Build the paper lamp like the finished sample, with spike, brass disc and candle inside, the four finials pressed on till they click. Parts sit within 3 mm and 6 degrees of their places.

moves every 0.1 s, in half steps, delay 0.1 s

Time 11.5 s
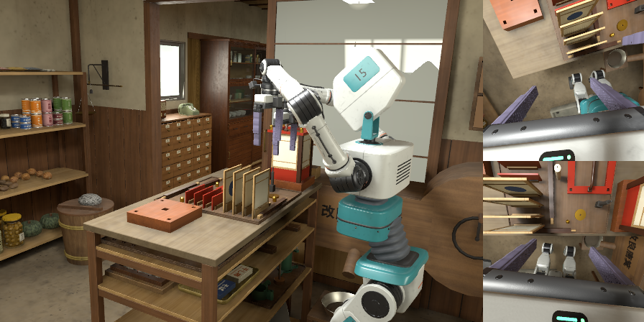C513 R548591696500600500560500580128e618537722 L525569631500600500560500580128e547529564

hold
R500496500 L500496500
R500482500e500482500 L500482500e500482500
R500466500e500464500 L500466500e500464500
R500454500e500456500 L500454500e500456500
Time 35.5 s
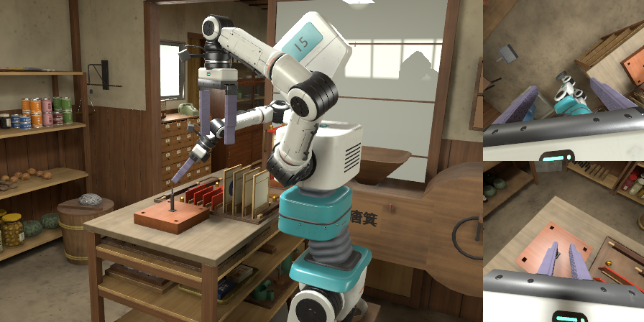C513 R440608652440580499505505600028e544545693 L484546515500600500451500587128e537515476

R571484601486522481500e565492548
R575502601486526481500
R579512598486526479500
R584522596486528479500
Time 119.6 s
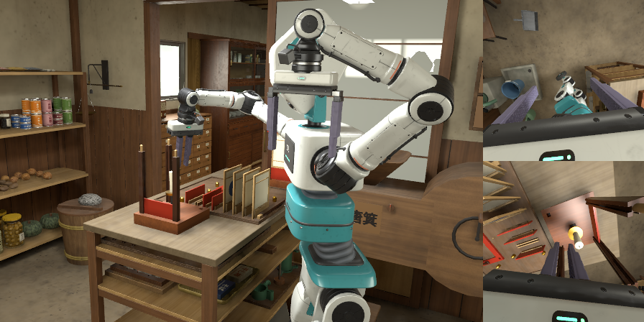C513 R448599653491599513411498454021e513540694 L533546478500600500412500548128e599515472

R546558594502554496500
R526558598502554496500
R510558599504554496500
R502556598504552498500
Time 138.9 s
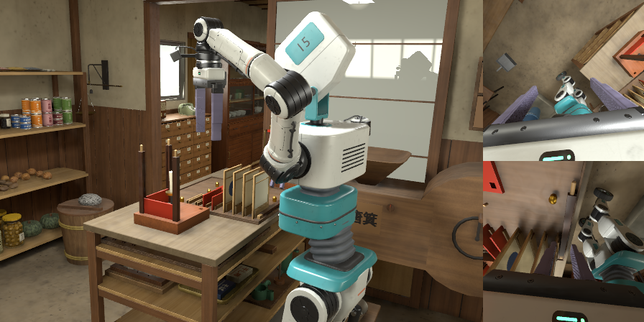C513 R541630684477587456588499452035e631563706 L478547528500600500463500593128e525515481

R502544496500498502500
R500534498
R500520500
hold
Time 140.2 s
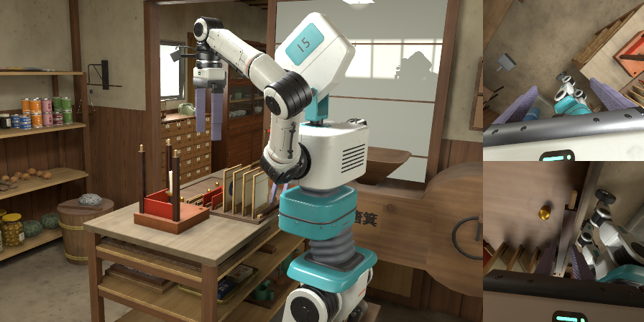C513 R541646683476587456588500453035e629565707 L478547528500600500463500593128e525515482

R500500500500502500465
hold
hold
hold
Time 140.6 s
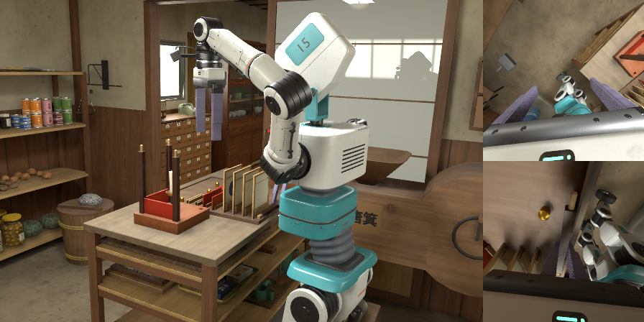C513 R541646683476587456588500452019e629565707 L478547528500600500463500593128e525515482

hold
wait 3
R498478500
R498454500
R500430500
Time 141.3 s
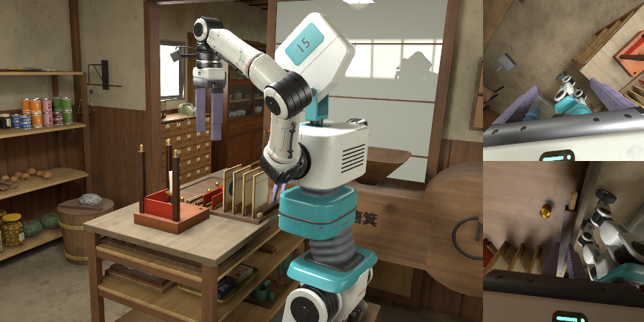C513 R541641683476587457588500452019e630565707 L478547528500600500463500593128e525515482

R502410500
R500390500
R500378500
R500372500e492470501
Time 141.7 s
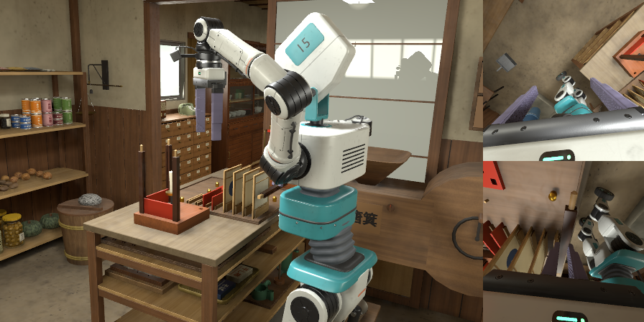C513 R541618683476587457588500452019e632561706 L478547528500600500463500593128e525515482

R498372498498498500500e486462501
R490374497500492504500
R478382496501486508500
R453408495502472516500
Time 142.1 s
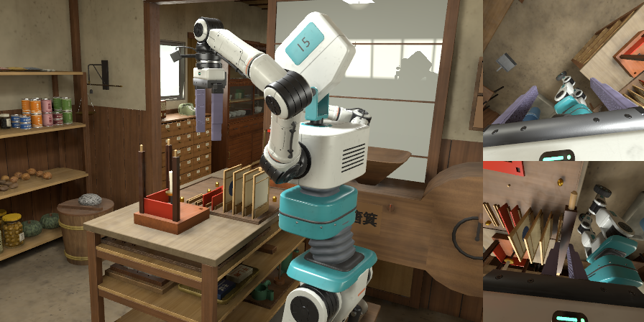C513 R539590683476586456590503457019e627553706 L478547528500600500463500593128e525515481

R433440493505460526500
R425464492505454532500
R425476492505454534500
R427484489507456533500e442490506
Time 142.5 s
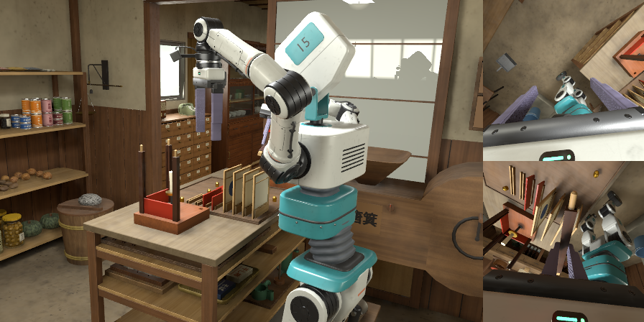C513 R523580681473583450596524489019e612548709 L478547528500600500463500593128e525515481

R429488489507456533500e444488502
R431492489507456533500e444498502
R433494489508458535500
R434496489510458535500
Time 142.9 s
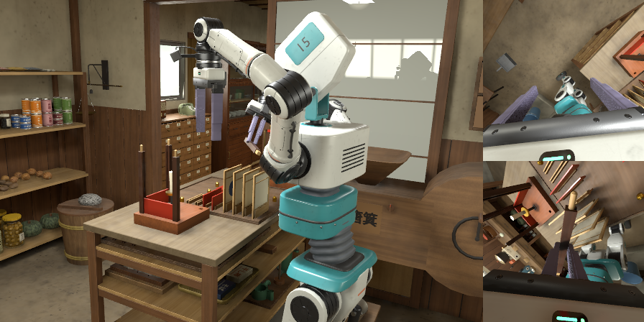C513 R508578679470578445585547522019e600547709 L478546528500600500463500593128e525515481

R434496487510458535500
R436498486510460537500
R438498486510460537500
R440498486510460539500
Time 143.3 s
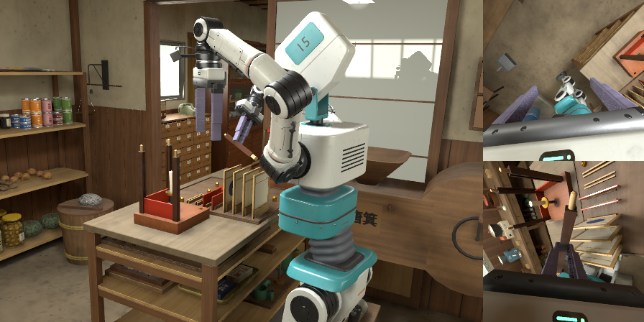C513 R494577676468574441558565549019e587550708 L478547528500600500463500593128e525515481

R442500484510460539500
R450500481510462539500e461510492
R458500480512462539500
R464498478512462541500
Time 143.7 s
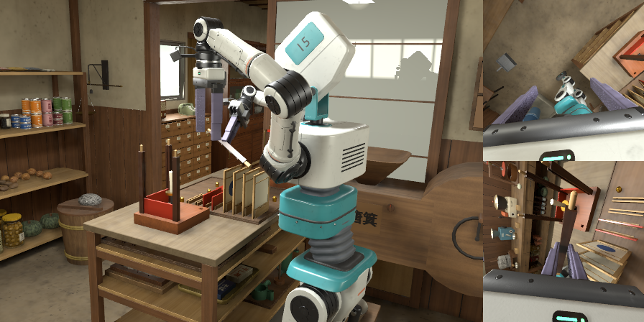C513 R483578672465569437520572567019e578553706 L478547528500600500463500593128e525515481

R465500475512464541500
R467500475512464541500
R469500475512464541500
R471500475512466541500
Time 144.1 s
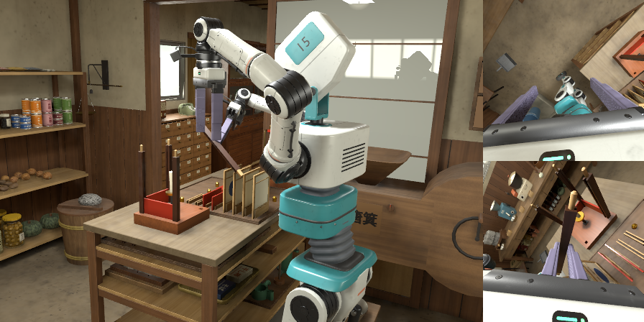C513 R475577666463564433479565573019e572558705 L478547528500600500463500593128e525515481

R471502473512468543500
R473502473512468543500e481518494
R475504472512468543500e483518494
R475506472515468545500e483518494
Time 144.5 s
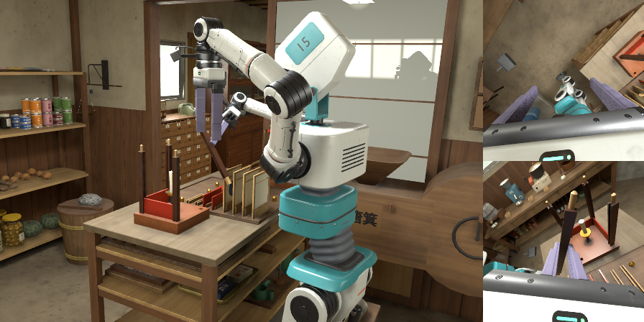C513 R470578660460558429443545569019e568562703 L478547528500600500463500593128e525515481

R477508472515470545500
R479512472514472543500
R483518474512474541500
R485530475512476537500
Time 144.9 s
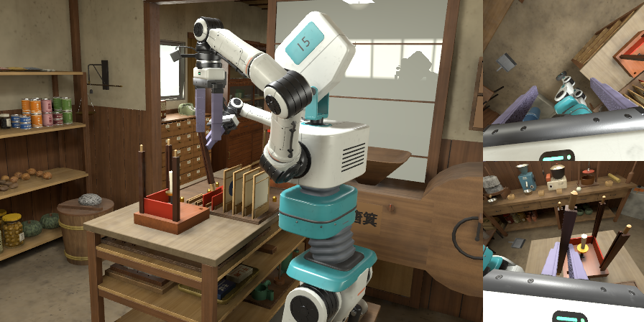C513 R465581654458552426419515556019e565568702 L478547528500600500463500593128e525515481

R488542481509482529500
R493550489506490517500
R498556496503496506500
R500548500e506518501
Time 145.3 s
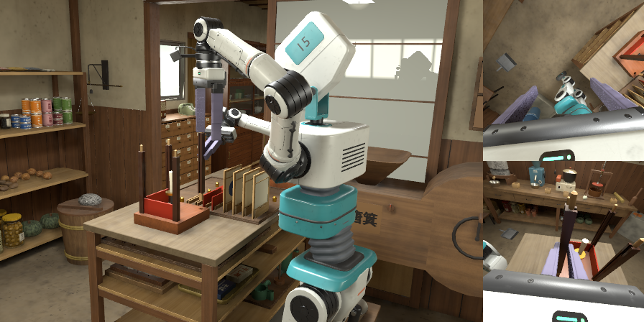C513 R463591651457550425413500549019e565576701 L478547528500600500463500593128e525515481

R502536500
R502518500
hold
hold
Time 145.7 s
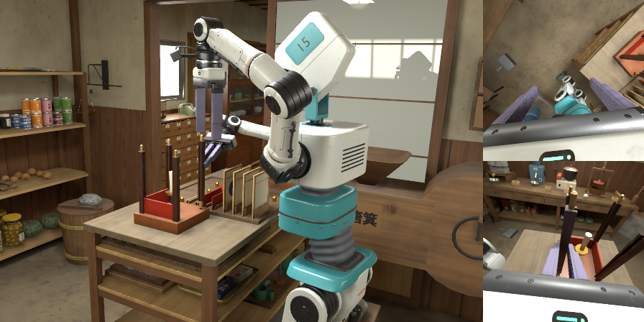C513 R463596651458550425413500549019e566578701 L478547528500600500463500593128e525515481

hold
R498502500
R498504500
R500508500
R500510500
R500510500
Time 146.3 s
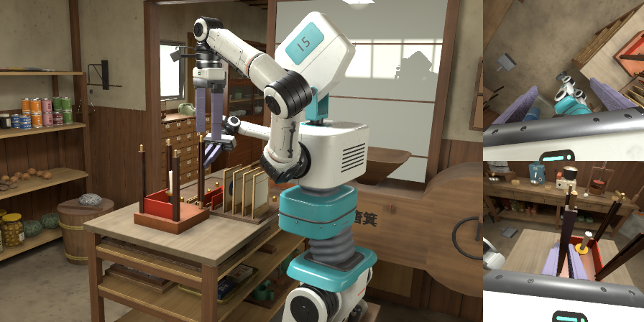C513 R463598651458550425413500549019e565579701 L478547528500600500463500593128e525515481

R500512500
R500510500
R500510500
R500510500
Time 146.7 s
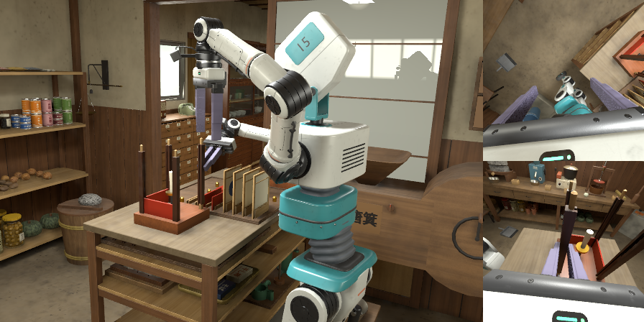C513 R463600651458550424413500549019e566580701 L478547528500600500463500593128e525515481

R500510500
R500510500
R500512500
R500512500
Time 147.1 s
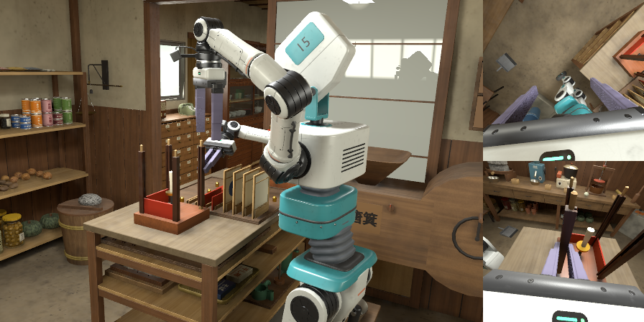C513 R463602651458550424413500549019e566581701 L478547528500600500463500593128e525515481

R500510500
R500510500
R500510500
hold
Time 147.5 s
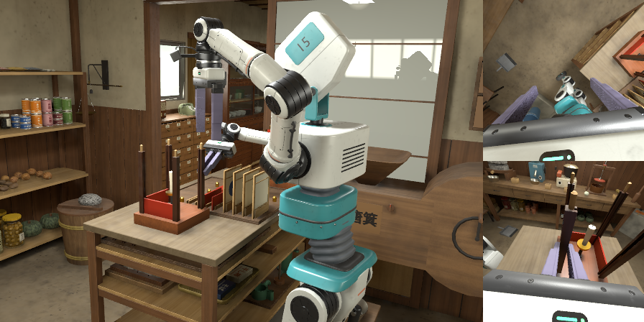C513 R463605651458550425413500549019e566583701 L478547528500600500463500593128e525515481

hold
R500502500500500500515
hold
hold
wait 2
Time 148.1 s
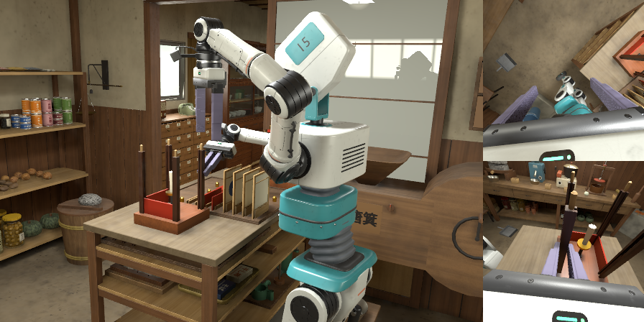C513 R463605651458550424413500549033e566583701 L478547528500600500463500593128e525515481

hold
R502498504
R510486519
R522474540
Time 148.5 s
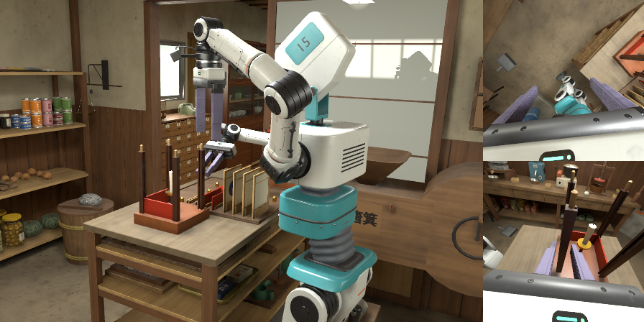C513 R464604653458550424413500549034e567582701 L478547528500600500463500593128e525515481

R538464558e534478521
R553462569502498500486
R567470567
R575482561502498498500
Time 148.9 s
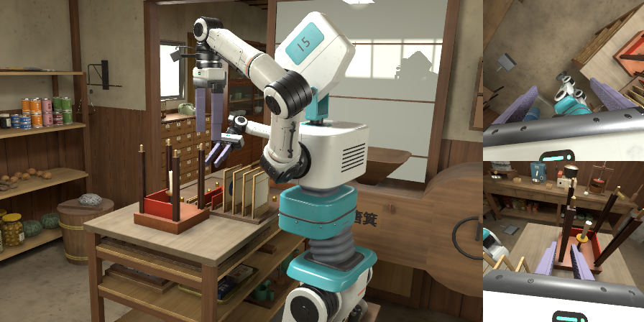C513 R475597667458551425413500549034e576579706 L478547528500600500463500593128e525515481

R573496549
R566504535502498498500e554496515
R553506525504498498500e545492511
R540504518
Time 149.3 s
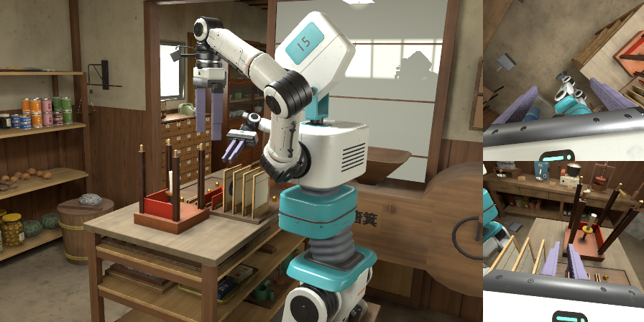C513 R489597675459553426412500548020e589578710 L478547528500600500463500593128e525515481

R521502510
hold
hold
hold
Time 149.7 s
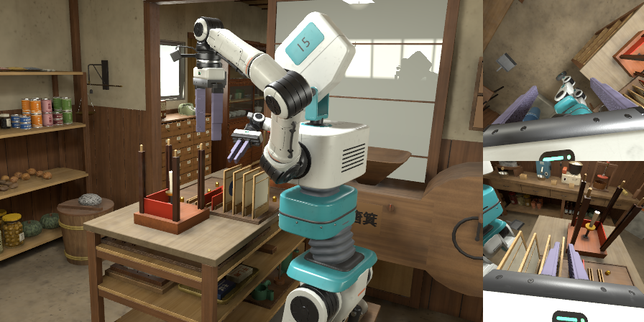C513 R492597677459553426412500548020e591578710 L478547528500600500463500593128e525515481

R500516500
R498530500
R498536500
R500534500
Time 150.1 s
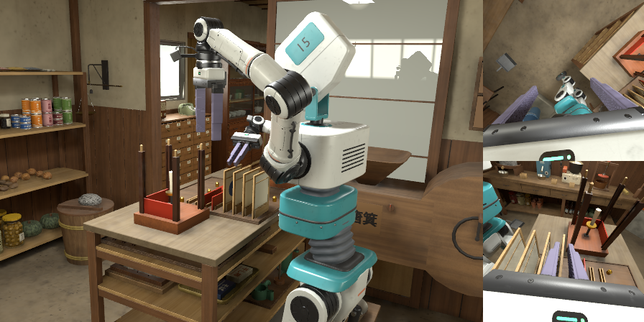C513 R492602677459553425412500548020e591580710 L478547528500600500463500593128e525515481

R500528500
R500522502
hold
R500504500
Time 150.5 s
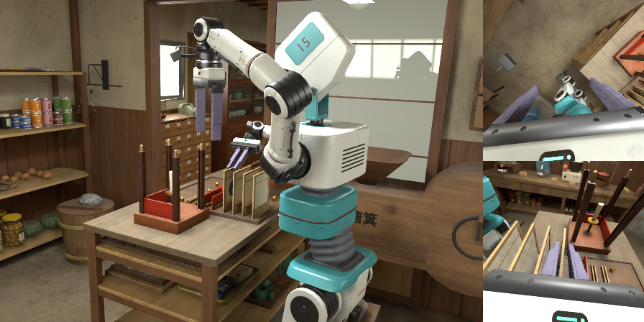C513 R492607677459553426412500548020e591582709 L478547528500600500463500593128e525515481

R500500498500500500496
hold
hold
hold
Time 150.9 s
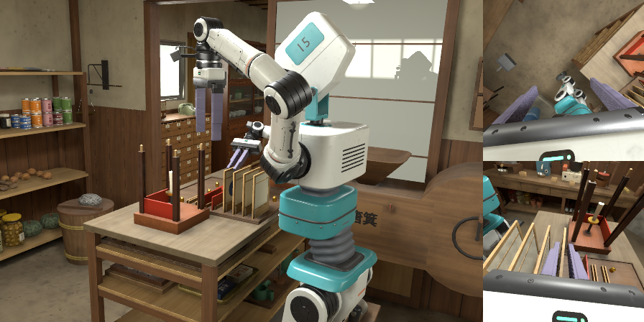C513 R492607677459553426412500548016e591582709 L478547528500600500463500593128e525515481

R500500500500500500496
hold
R500500500500500500497
hold
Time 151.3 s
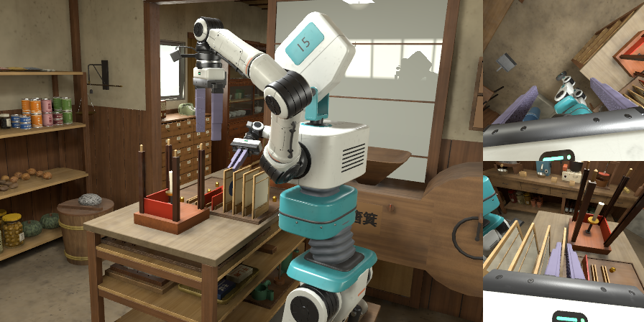C513 R492607677459553426412500548008e591582709 L478547528500600500463500593128e525515481

R500500500500500500497
hold
R500496500
R500476500
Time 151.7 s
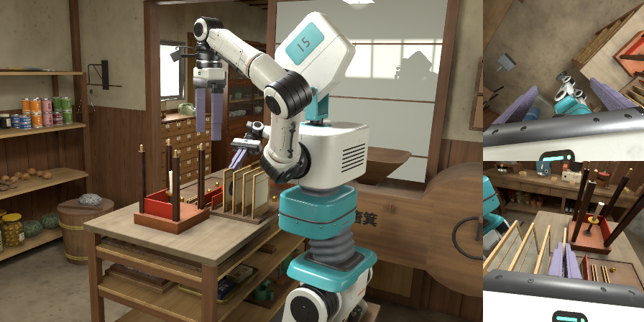C513 R492607677459553426412500548005e591582709 L478547528500600500463500593128e525515481

R500452502
R503430506500502500506e499462506
R507416513502504498500e503456506
R515412531504510498500e513456507
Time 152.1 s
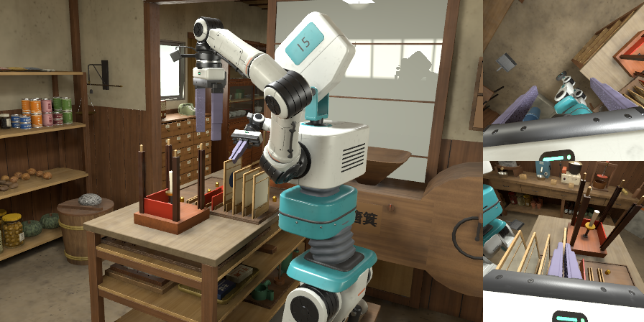C513 R493593678459554427413500549005e591575710 L478546528500600500463500593128e525515481

R523416546504516496500
R530420555504520496500
R530422559506522495500
R530424561506522495500
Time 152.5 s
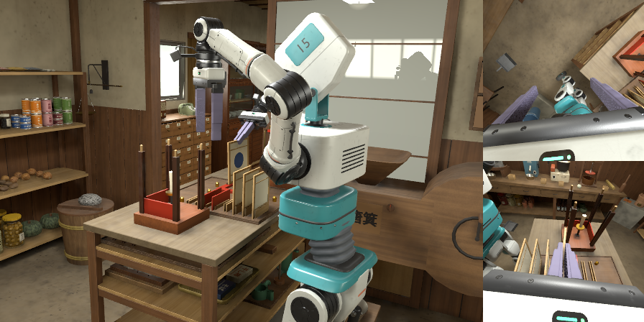C513 R498575690450558435421501561005e597567711 L478546528500600500463500593128e525515482

R531426563504522498500
R533428565504524498500
R533428563504524498500e520458498
R530430559502524500500e516460498
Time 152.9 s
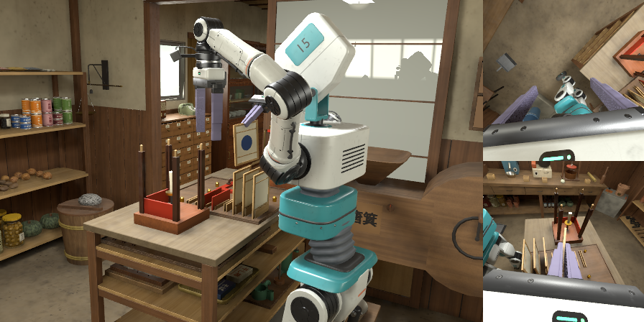C513 R505558704441561447433501574005e601559711 L478546528500600500463500593128e525515482

R528434555502522500500e514468495
R523444550502518500500e507470493
R520452542500516500500
R515462533500512502500
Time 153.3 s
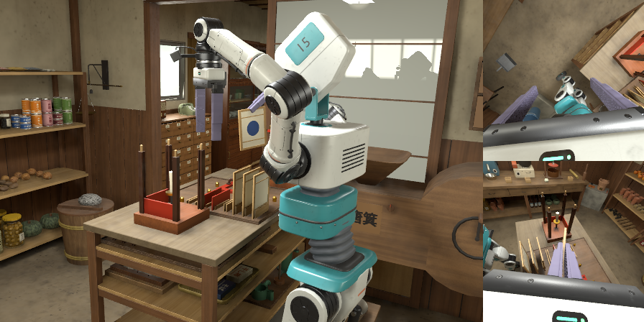C513 R511546715434561456445500583005e603552710 L478547528500600500463500593128e525515481

R511470525500510502500
R505484514
hold
R500500500
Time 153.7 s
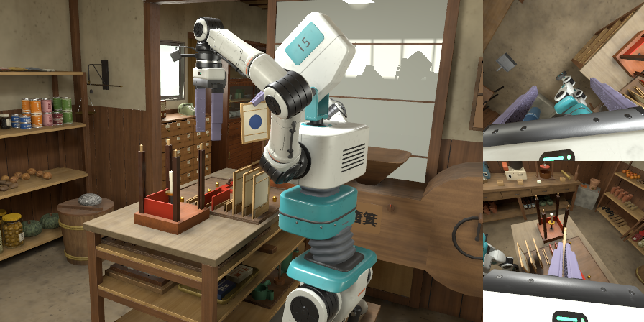C513 R513542718432560459448500586005e603550710 L478547528500600500463500593128e525515481

hold
B500500501
B500500506
B500500515
B500500525
R498500498 L500500498 B500500536
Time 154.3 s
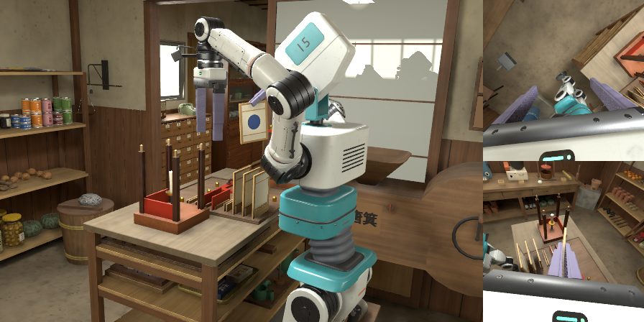C513 R509542716433560457446500584005e597550711 L480546525500600500460500592128e529515479

R498500498 B500500546
R498500498 B500500554
R498500498 L500500498 B500500561
Le506496503 B500500568
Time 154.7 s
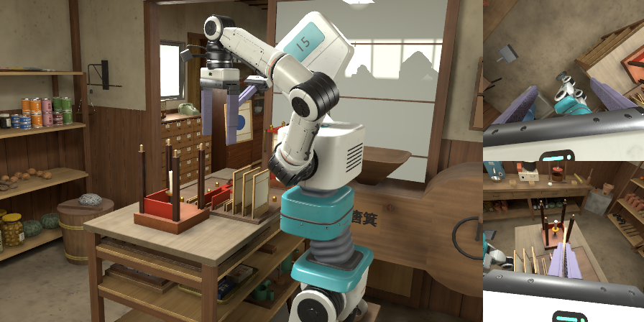C513 R489542705440560447434500575005e576550713 L488546512500600500447500585128e545515473

B500500573
L502500500 B500500576
B500500578
R500498498 B500500578
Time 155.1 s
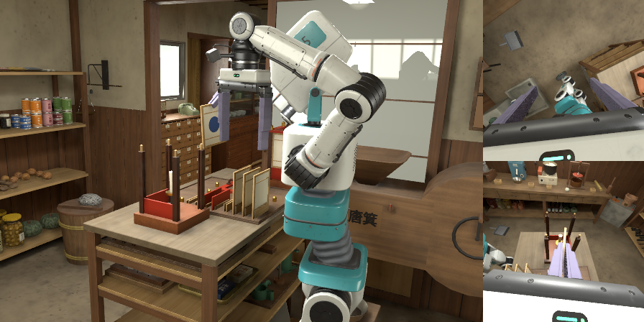C513 R463542682454561435419500558005e545550709 L506546494500600500429500571128e571515470

B500500577
B500500575
R500500502 B500500571
B500500565
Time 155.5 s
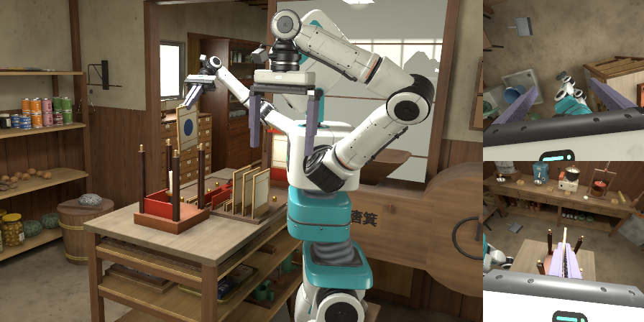C513 R442542653470561426407500538005e516550699 L528546480500600501415500552128e596515472

B500500559
B500500551
B500500542
R500500502 B500500533
